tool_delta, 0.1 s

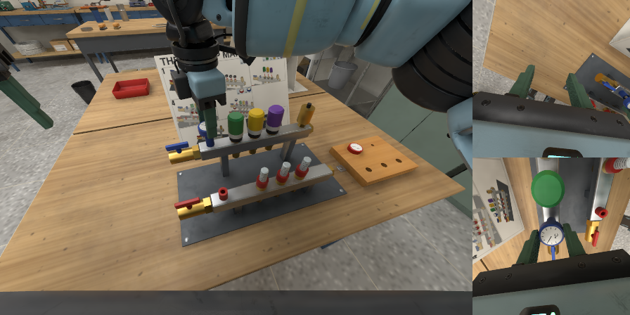R -63 214 280, -1 100 -1, 45 0 -89, 40. L -329 145 188, 0 100 0, 82 0 57, 56. Base. Head 0 49. Camera 408, 0 75 66, 100 0 0

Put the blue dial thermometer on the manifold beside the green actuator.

R500500511500500500461 L500500500 B500500500
